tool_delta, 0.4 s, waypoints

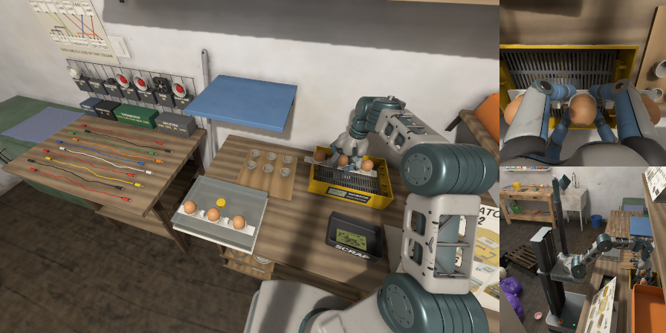R 371 575 536, 3 100 8, -46 -6 89, 38, tips 0 -29 155, 28 0 156, 0 28 155, -29 0 156. Base. Head 18 48. Camera 1548, 0 74 67, 100 0 0

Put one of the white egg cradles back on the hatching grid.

R421509513499499501485t500509496i483500493m500483493r519500492 B500500500 E499500
